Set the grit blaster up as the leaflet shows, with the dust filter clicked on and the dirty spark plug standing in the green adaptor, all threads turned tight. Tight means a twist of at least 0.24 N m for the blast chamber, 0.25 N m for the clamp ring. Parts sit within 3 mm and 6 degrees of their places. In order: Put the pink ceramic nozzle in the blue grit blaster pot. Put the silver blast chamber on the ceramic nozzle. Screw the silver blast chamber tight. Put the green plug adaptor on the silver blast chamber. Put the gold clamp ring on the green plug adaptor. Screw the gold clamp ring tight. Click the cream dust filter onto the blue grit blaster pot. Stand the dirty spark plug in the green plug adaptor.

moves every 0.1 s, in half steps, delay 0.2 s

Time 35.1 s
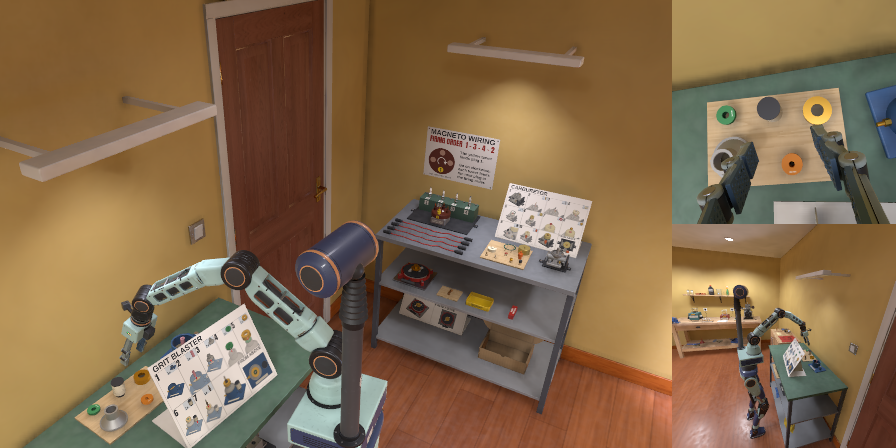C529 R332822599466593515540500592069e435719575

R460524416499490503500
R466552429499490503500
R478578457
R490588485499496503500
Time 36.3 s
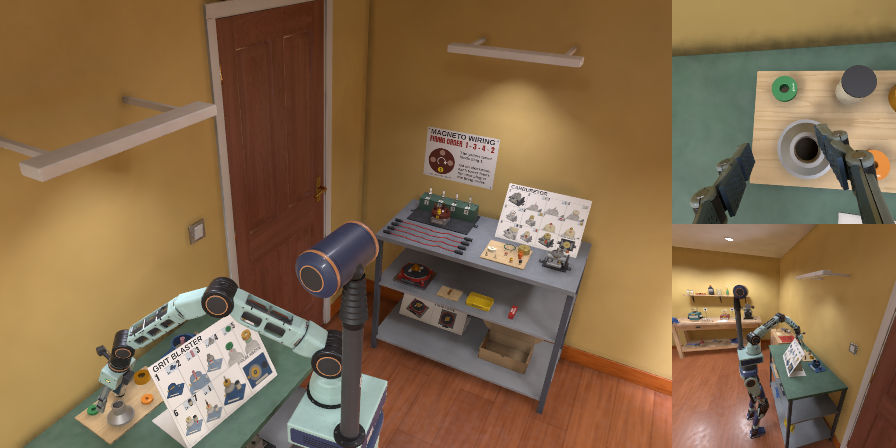C529 R320844573463592512529499596071e422734564

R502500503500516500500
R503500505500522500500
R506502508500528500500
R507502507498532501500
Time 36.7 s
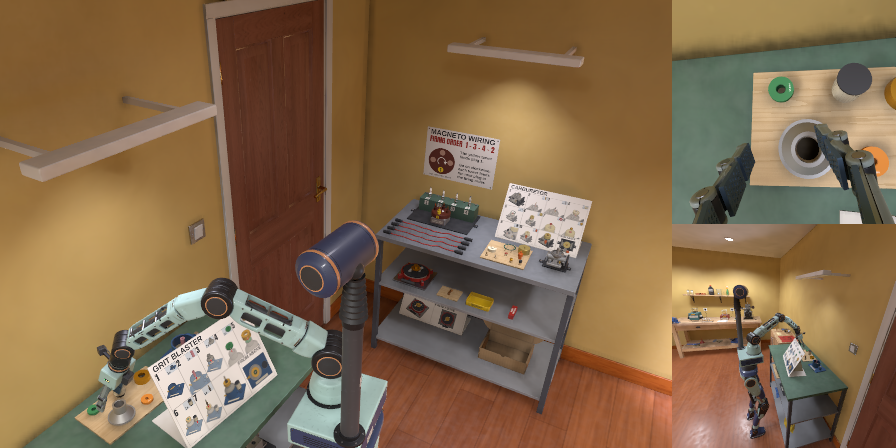C529 R320844573464592514534499594071e421734563

R507504507500534500500
R504504507500534500500
R504506507500534500500
R504504507500532500500
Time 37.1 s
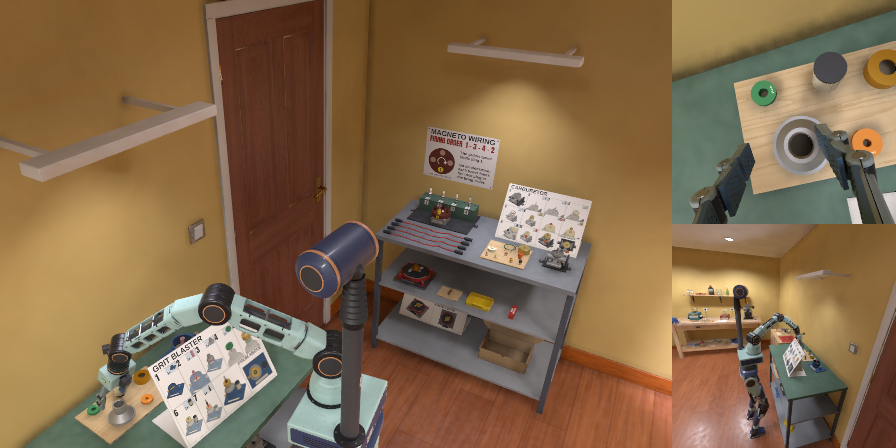C529 R322845575467592522555500583071e420736556

R505506504500530500500
R506514505502520499500
R506524508502512499500
R503534505
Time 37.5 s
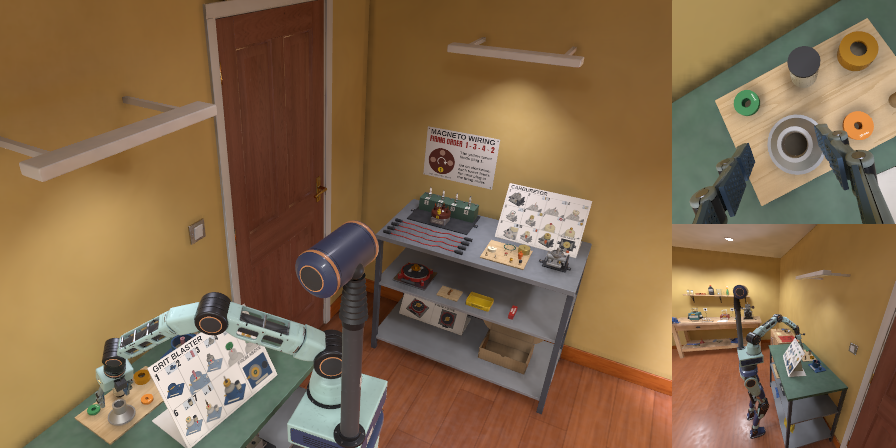C529 R323846576474592529574500567071e419740551

R501540502
R500540500
R500532500
R500516500
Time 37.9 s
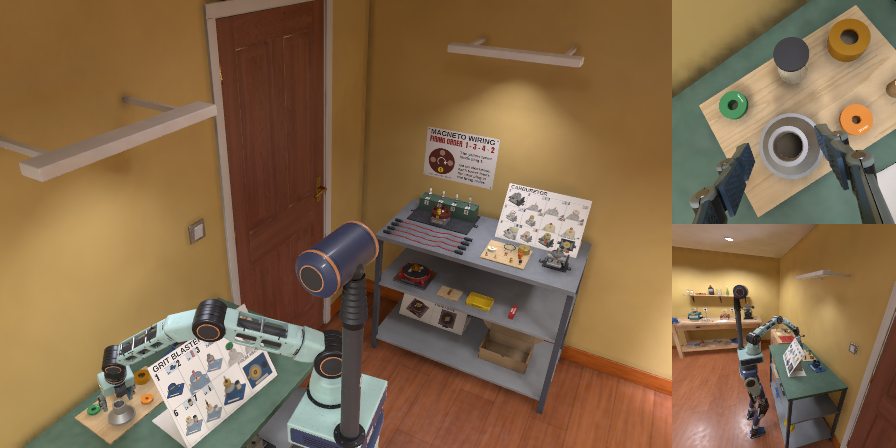C529 R324852577476592531578499563071e417744550

hold
R500500500
R500500500500500500460
R500500500500500500460
R500500500500500500460
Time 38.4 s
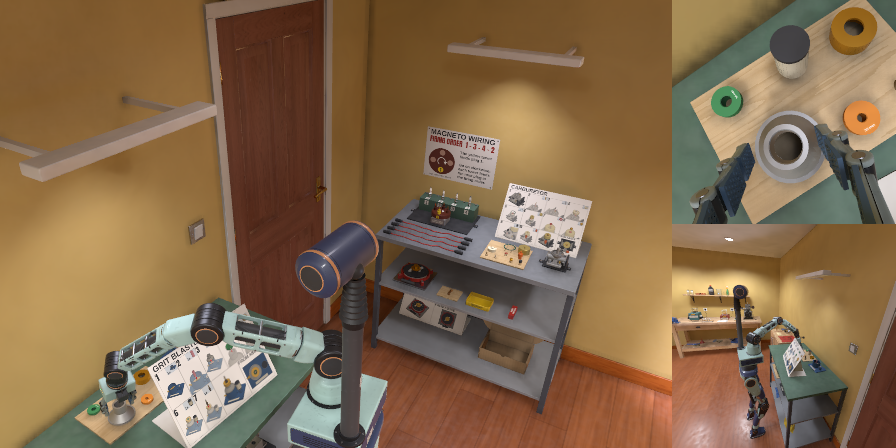C529 R324857577476592531578499563071e416747550

R500500500500500500460
R500500500500500500460
R500500500500500500490
R500500500500500500490
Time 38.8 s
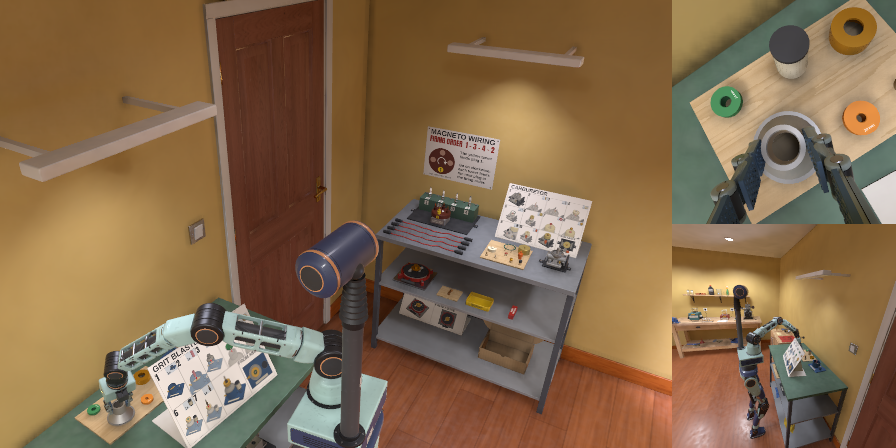C529 R324857578476592531578499563044e416747550

R500500500500500500490
R500496500
R500480500
R500462500
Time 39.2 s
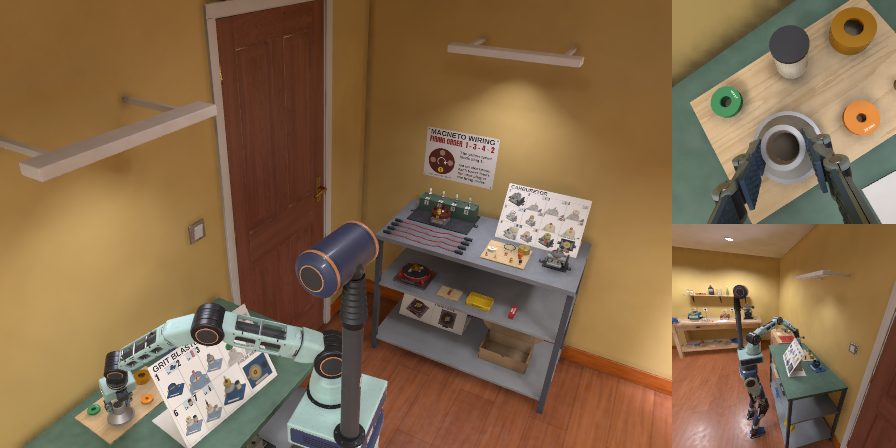C529 R324857578476592531578499563043e416747550

R500454500
R500456500
R500474500
R500490500
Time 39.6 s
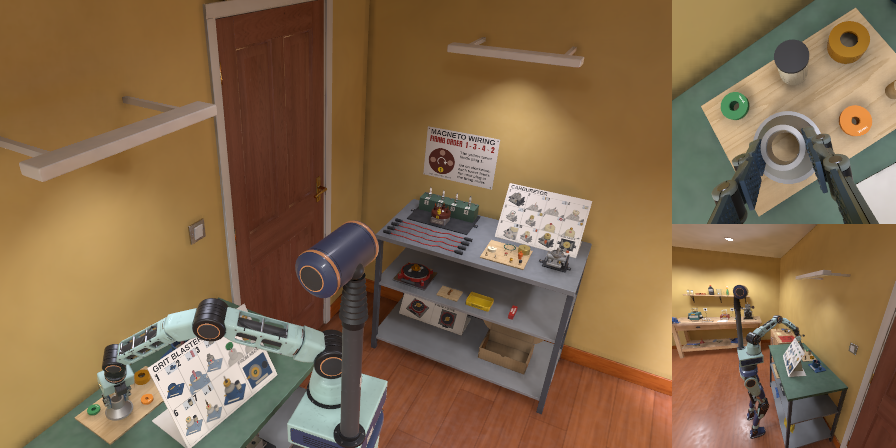C529 R324849577476592531578499563043e417743550

hold
hold
R501478504500498500500
R500458514500496500500
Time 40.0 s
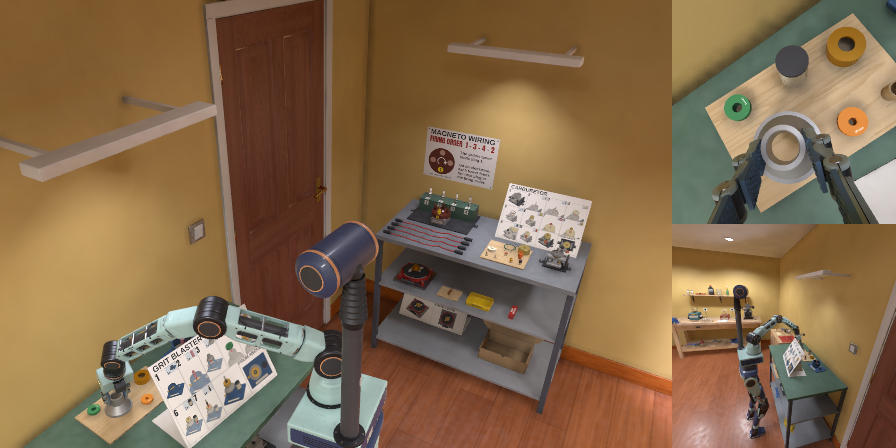C529 R324847577476592531578499563043e418741550

R500444539500494500500
R501442565500494500500
R503448580498492501500
R507456589500492500500
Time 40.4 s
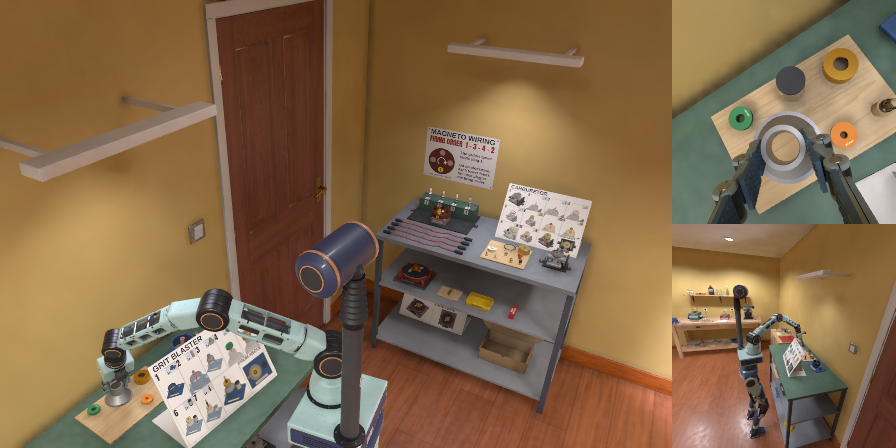C529 R324838583475592530576499565043e420737553

R515466594501492502500
R521476592501492502500
R530480591500492500500
R535484595500492500500
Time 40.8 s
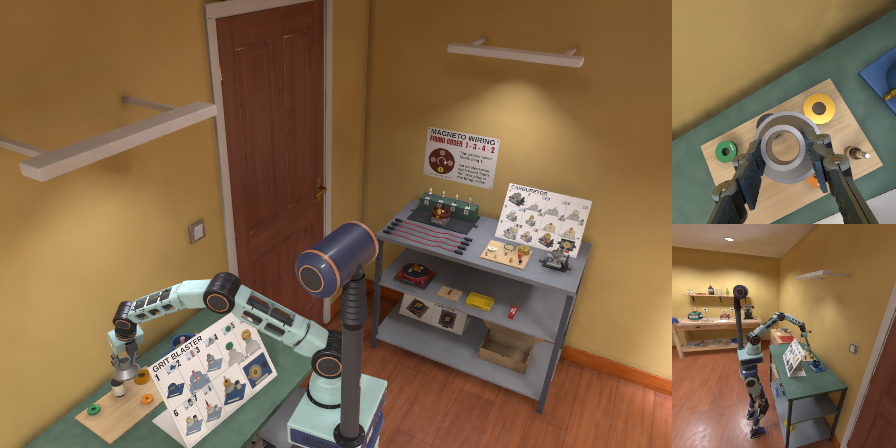C529 R326830603472592528571500570043e424731565

R537488591500492500500
R541492588500492500500
R546496589502492499500
R552502588502492499500
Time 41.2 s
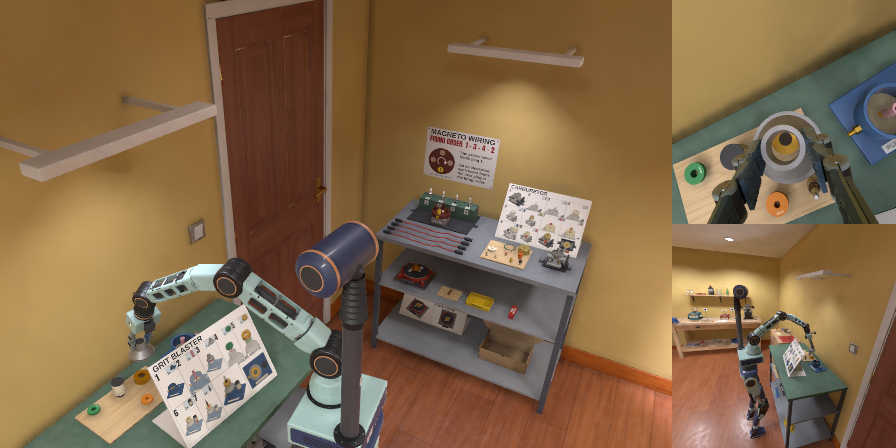C529 R334827623471592526567500574043e429726577

R556506583500492500500
R559512576500492500500
R563520571500494500500
R562524559500494500500
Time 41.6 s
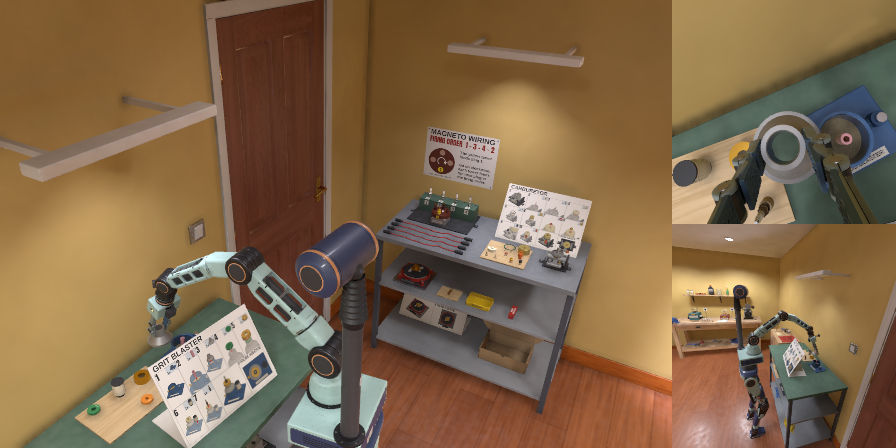C529 R345827642469592525562500579043e436723589

R553522546500494500500
R536514529500496500500e526498531
R519508514
hold
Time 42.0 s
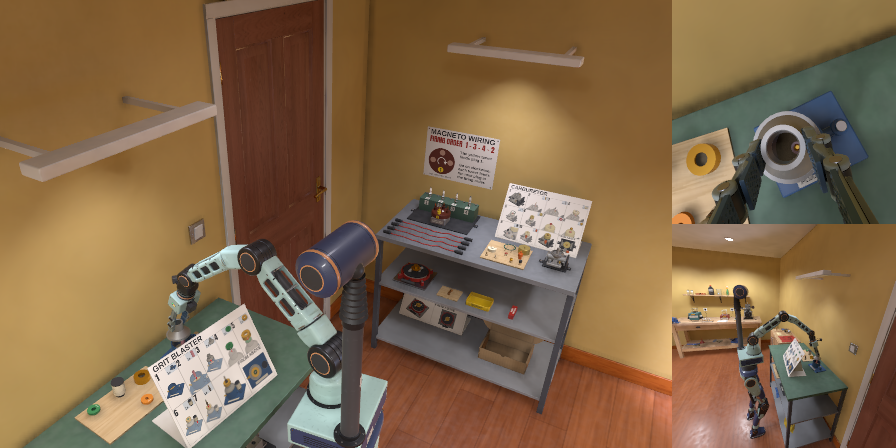C529 R358832654468592523558500581043e444722598

R502500499
hold
R500502500
R500514500
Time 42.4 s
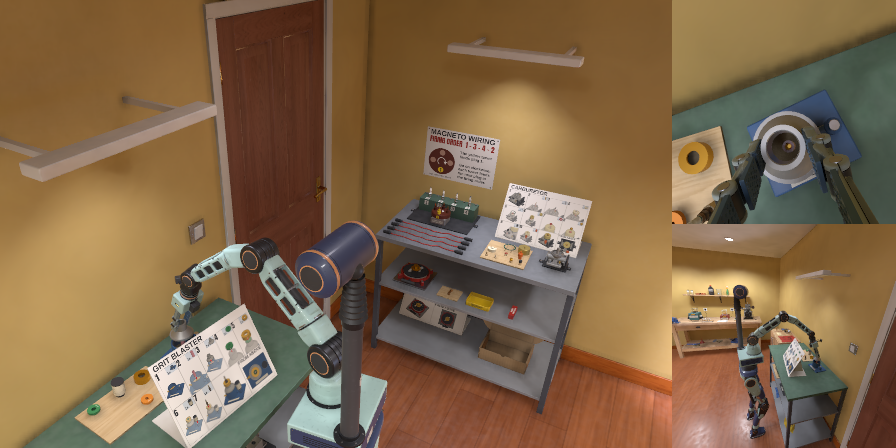C529 R359833655468592523558500582043e446722601

R499526498
R501530497
R502528499
R500522500
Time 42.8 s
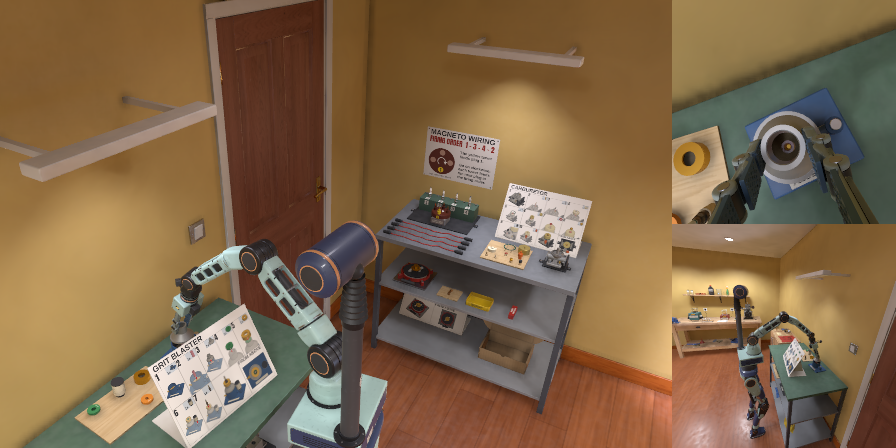C529 R359837655468592523558500582043e445723601

R500518500500500500527
hold
hold
R500500500
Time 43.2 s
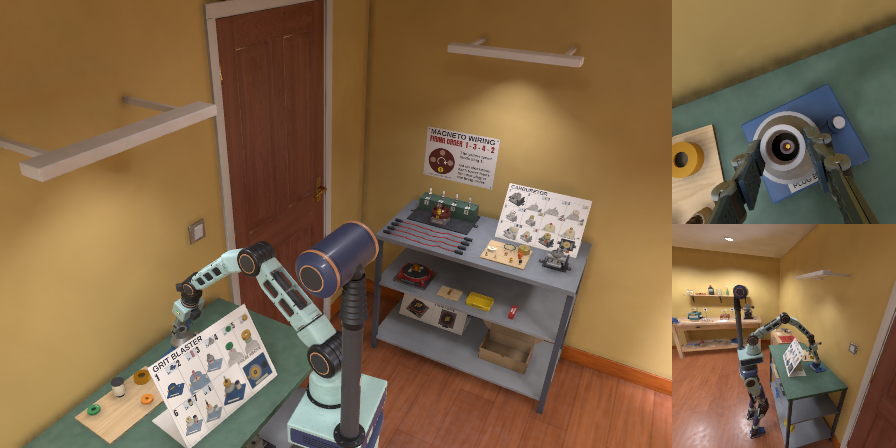C529 R359842655468592523558500582048e443726602

hold
hold
R500500500500498500500
R500500500497492492500
R498498501492486484500
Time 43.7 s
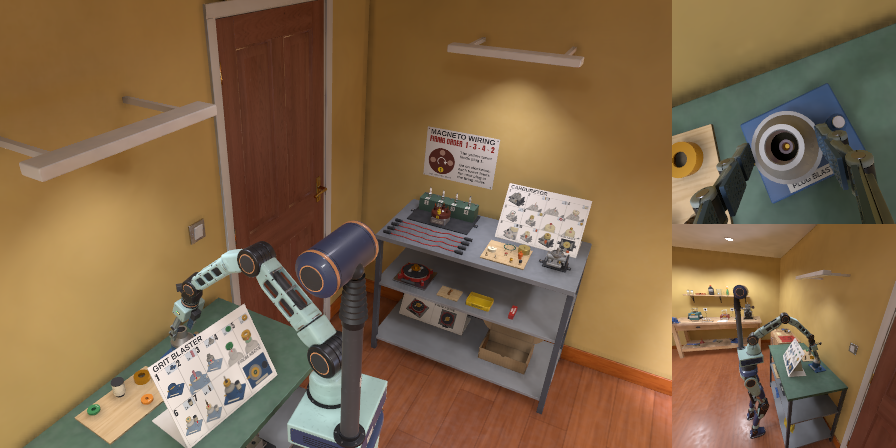C529 R359842655468592523558500582070e443726602

R497498502490482478500
R497498502489480476500
R496498501488480475500
R498496501488480475500
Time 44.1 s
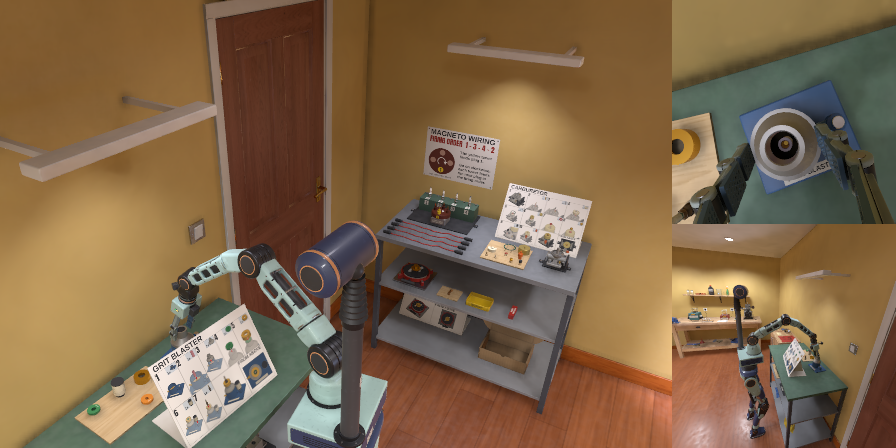C529 R359841655476596516550498587070e442731605

R498498501489480476500
R498498501491480480500
R500500500495472486500
R501500502499462496500
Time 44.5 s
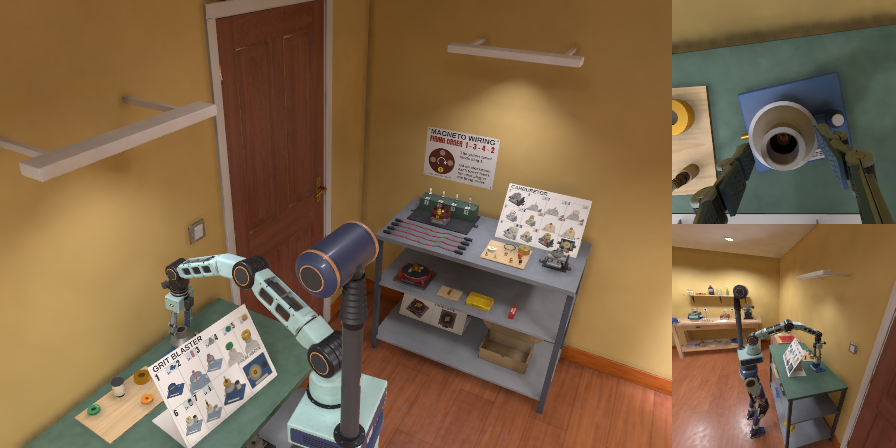C529 R358841656493600504535498593070e435745609

R500500500502434499500
R500500500502408499500
R500500500503398498500
R501500502503396498500
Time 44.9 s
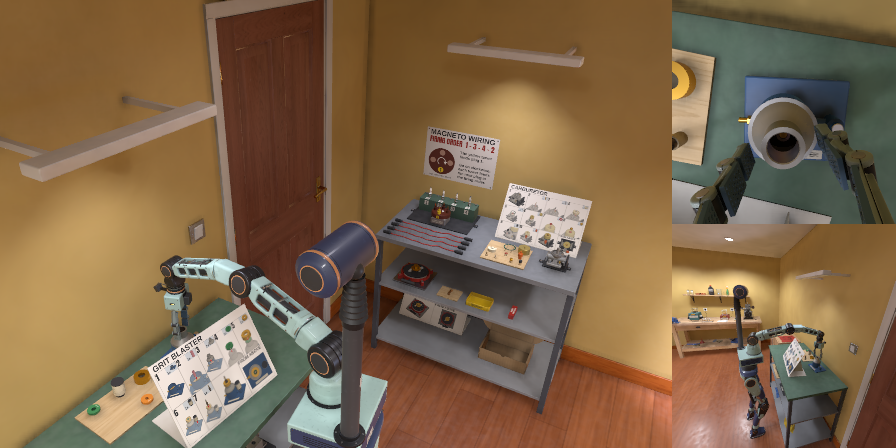C529 R358840655498600501502499600070e433752610

R500500500502394499500
R498500501502396499500
R500500500503394498500
R500500500503396498500
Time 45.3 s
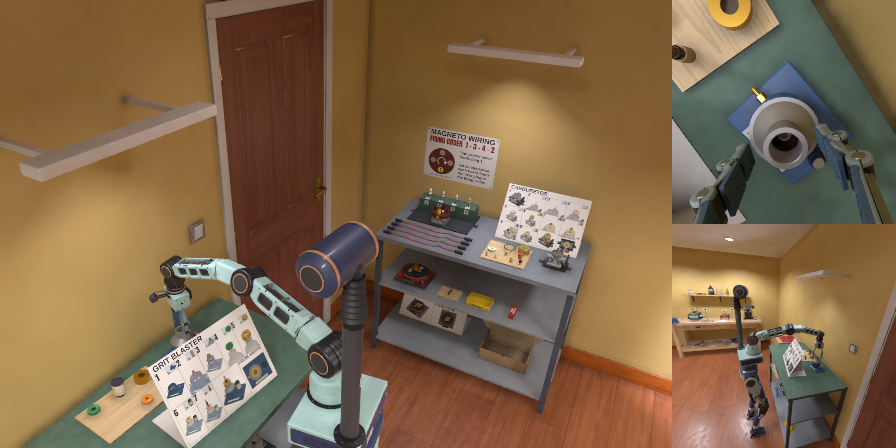C529 R358841655499600501430498571070e434753612

R500500500502396499500
R501502502502396499500
R500500500503396498500
R499500498502402499500
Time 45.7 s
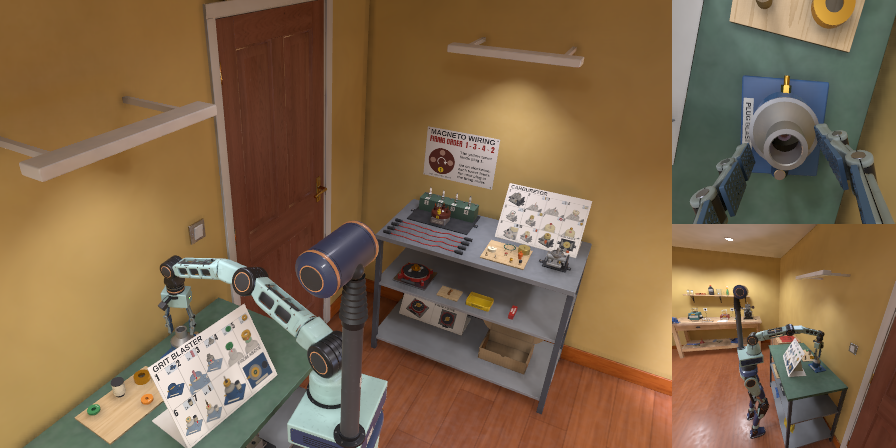C529 R358841656499600501400499498070e435754613

R500500500502430499500
R501500502502458499500
R500500500500472500500
R500500500500476500500
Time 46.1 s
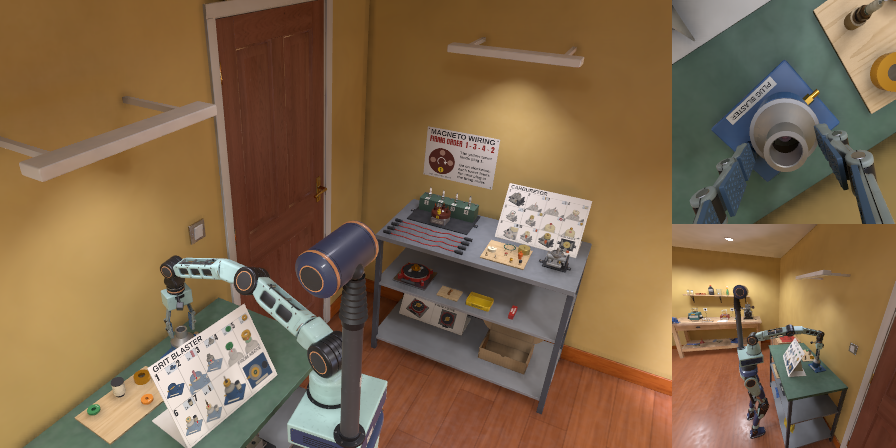C529 R358841656499600502425500434070e436755614

R500500500500478500500
R500500500500476500500
R500502500500474500500e508506509
R501504497500474500500e517522525
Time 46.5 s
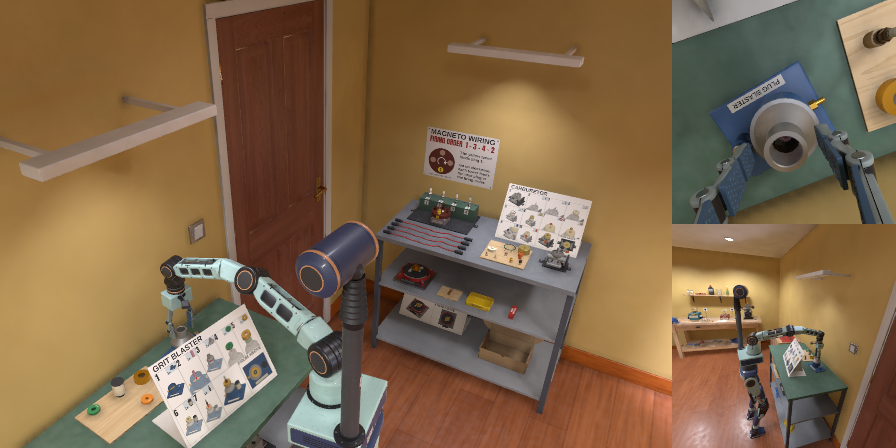C529 R358840656499600501439500420070e436755615

R500500500502484499500e517528525
R501498504
hold
R500500500500500500500
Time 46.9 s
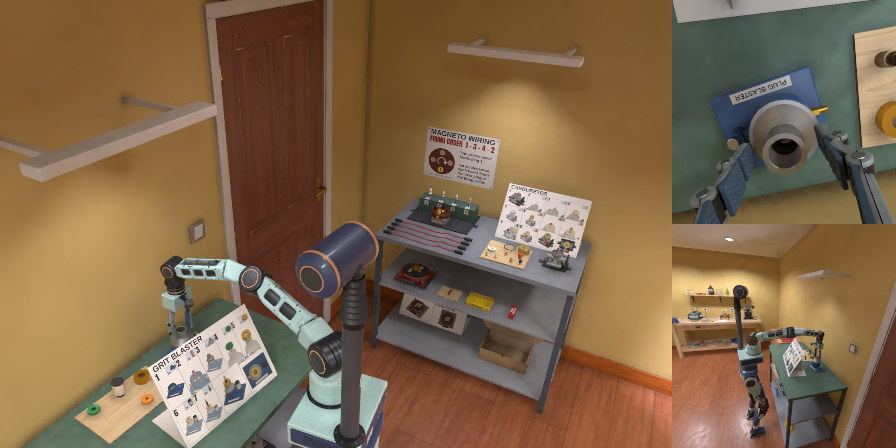C529 R358841655499600502454501411070e439759619

R500500500500500500488
R499502498
R496504498
R496504498
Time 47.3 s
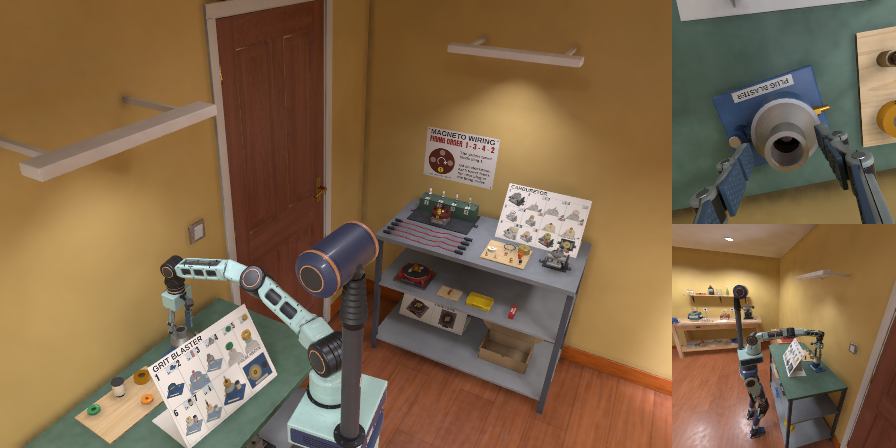C529 R358840656499600502454501411069e439759619

hold
R500500500500500500460
R500500500500500500460
R500500500500500500460
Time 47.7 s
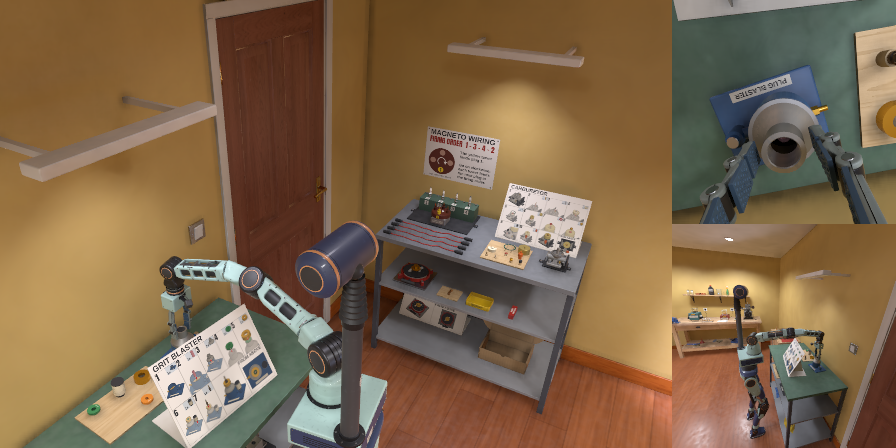C529 R358841655499600502454501411058e438760619

R500500500498500501460
R500500500498500501490
R500500500500500500490
R498500501500500500490
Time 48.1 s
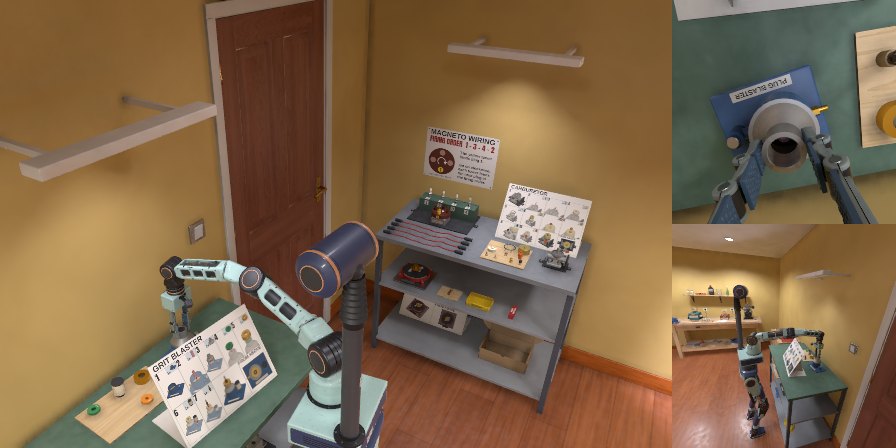C529 R358841655499600502454501411043e438760619

hold
R498504501
R498504501500510500500
R500504500500526500500
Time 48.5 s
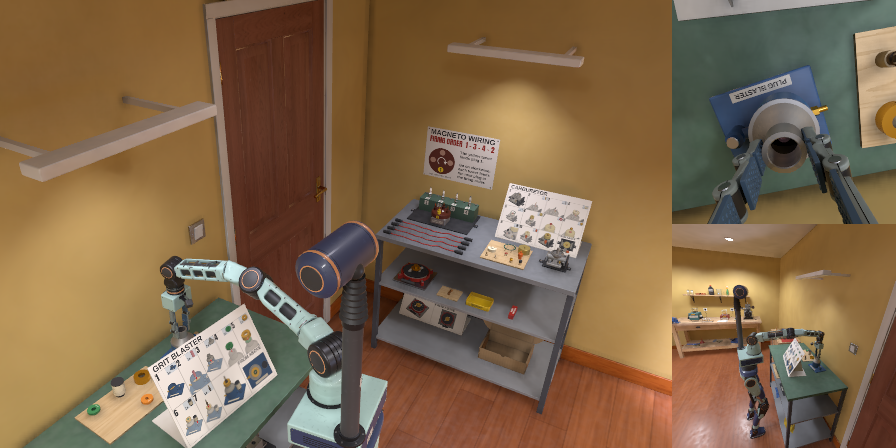C529 R358841655499600501455500411042e438760619

R500504500498556501500
R500504500498586501500
R500504500498604501500
R500504500497608502500
